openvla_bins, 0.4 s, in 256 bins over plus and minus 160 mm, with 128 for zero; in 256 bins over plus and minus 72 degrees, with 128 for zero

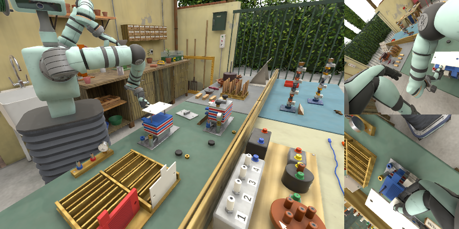R -136 -55 932, 67 27 -69, 4 92 40, 0, tips 13 34 104, 18 46 105, 4 46 106. L -318 -320 874, 1 90 44, -86 24 -46, 81, tips 13 10 103, 18 -89 104, 3 -90 105. Base. Camera 537, -3 -90 -44

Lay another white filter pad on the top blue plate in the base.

129 142 134 129 128 128 0 128 128 128 128 128 128 128 128 128 128 128 128 128 128 128 255 128 128 128 128 128 128 128 128 128 128 128 128
